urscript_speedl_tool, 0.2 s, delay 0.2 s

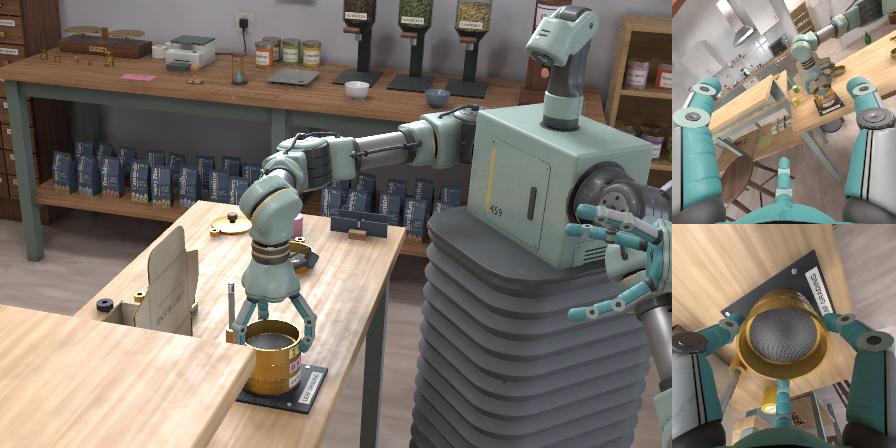R -80 713 1144, 0 100 0, 28 0 -96, 93, tips 0 -56 147, 48 27 147, -47 26 147. L 339 456 971, -98 7 18, 19 4 98, 142, tips 0 82 147, 71 -41 147, -71 -41 147. Base. Camera 801, 2 40 92, 100 -4 0

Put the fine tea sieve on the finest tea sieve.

speedl(in_tool([0.001, -0.001, -0.021, 0.00, 0.00, 0.00]), a=5) # right
rq_move(74) # right
set_thumb([0.000, -0.014, 0.000]) # right
set_index([0.016, 0.008, 0.000]) # right
set_middle([-0.012, 0.008, 0.001]) # right
speedl(in_tool([0.000, 0.000, 0.000, 0.00, 0.00, 0.00]), a=5) # left
rq_move(0) # left
set_thumb([0.000, 0.000, 0.000]) # left
set_index([0.000, 0.000, 0.000]) # left
set_middle([0.000, 0.000, 0.000]) # left
set_base([0.000, 0.000, 0.00])
